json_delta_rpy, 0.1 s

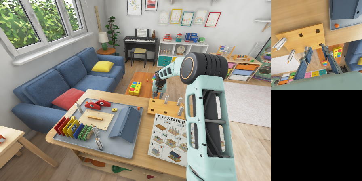R 688 129 203, 34 1 -94, -4 100 0, 40. Base. Camera 3 154 810, 75 17 -63, 22 -98 0

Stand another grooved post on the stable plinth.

{"arm": {"position": {"x": -18.8, "y": 15.2, "z": 0.9}, "rotation": {"roll": 0.1, "pitch": 1.0, "yaw": 0.5}}}
